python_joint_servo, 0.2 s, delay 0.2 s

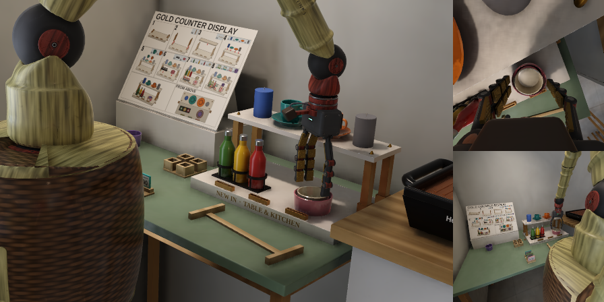R joints 41 27 36 83 0 34 -1, 475 -390 67, 0 0 -100, -66 -75 0, 86. Torso joints 263. Base. Camera -961 -854 635, 85 41 -32, 45 -89 5
arm.servo_j([0.723, 0.471, 0.632, 1.442, 0.005, 0.594, -0.011])
arm.gripper.move(0.086)
torso.move(0.263)
base.move(0.000, 0.000, 0.000)

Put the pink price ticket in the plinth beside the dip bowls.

arm.servo_j([0.652, 0.286, 0.665, 1.616, 0.005, 0.575, -0.010])
